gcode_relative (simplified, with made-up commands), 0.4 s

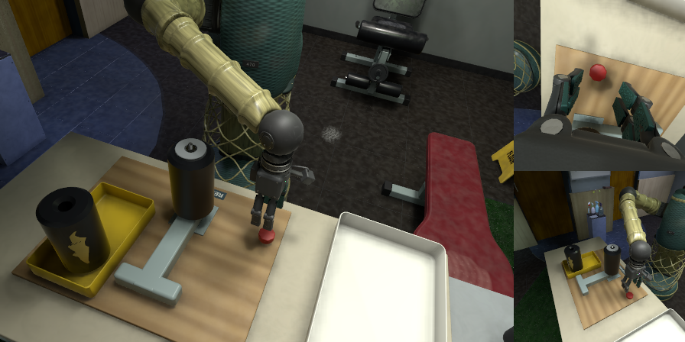R 892 96 124, 4 1 -100, 95 -31 4, 63. Camera 1414 43 778, -71 2 -71, -7 99 9

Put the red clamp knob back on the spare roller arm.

G91 G1 X1.1 Y4.7 Z-35.1 A-0.3 B2.1 C2.2 S62.7
